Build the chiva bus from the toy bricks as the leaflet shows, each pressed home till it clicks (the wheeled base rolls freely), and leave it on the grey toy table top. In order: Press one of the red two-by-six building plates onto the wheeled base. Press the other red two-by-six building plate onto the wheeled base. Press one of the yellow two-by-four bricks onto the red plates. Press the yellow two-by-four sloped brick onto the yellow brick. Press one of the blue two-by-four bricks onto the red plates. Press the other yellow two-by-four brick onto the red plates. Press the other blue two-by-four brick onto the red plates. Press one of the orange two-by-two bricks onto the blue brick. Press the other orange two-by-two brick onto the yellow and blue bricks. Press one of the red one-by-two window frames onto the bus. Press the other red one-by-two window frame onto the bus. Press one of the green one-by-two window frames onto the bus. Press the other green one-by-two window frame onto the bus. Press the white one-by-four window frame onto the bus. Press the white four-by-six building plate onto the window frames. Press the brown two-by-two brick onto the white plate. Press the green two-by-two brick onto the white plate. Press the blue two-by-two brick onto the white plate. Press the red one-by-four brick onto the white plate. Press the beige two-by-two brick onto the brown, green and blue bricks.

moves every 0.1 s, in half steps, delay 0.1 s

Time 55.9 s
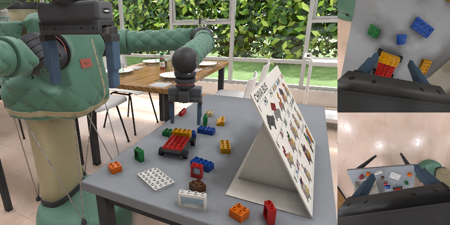C519 R464525361500600500405500532107e348515376 L514585469500600500599500484082e539519592

L533494540500460500500
L535496544500460500500
L535498544500460500500
L535498544500460500500
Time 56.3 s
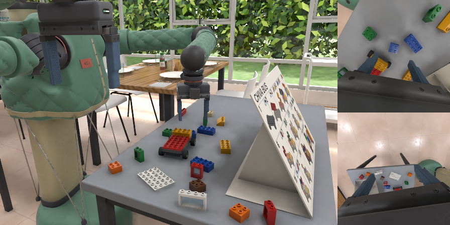C519 R464525361500600500405500532107e347515376 L522584477500600500599500512082e541519601

L535500544500460500500
L535500544500460500500
L534502542500460500500
L534502542499460498500
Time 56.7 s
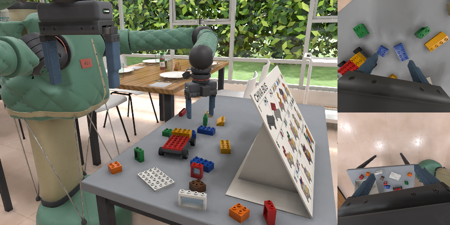C519 R464525361500600500405500532107e347515376 L529585486500600500592500540082e542519611

L535504544499460498500
L532504543500462500500
L535506544500460500500
L535506544500460500500
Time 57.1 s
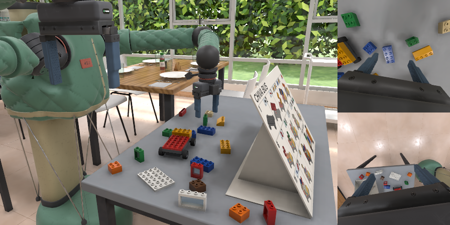C519 R464525361500600500405500532107e347515376 L536586494500600500577500564082e543519620

L535508544500460500500
L535508544500460500500
L535510544500460500500
L534512542500458500500
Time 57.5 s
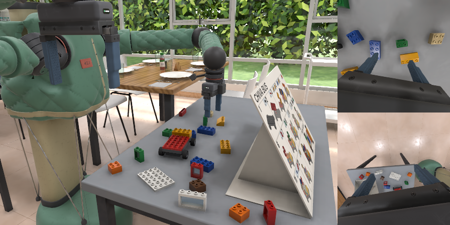C519 R464525361500600500405500532107e347515376 L544588503500600500555500583082e543521628

L533514540500460500500
L528512533500466500500
L522512530500472500500
L514508522500478500500
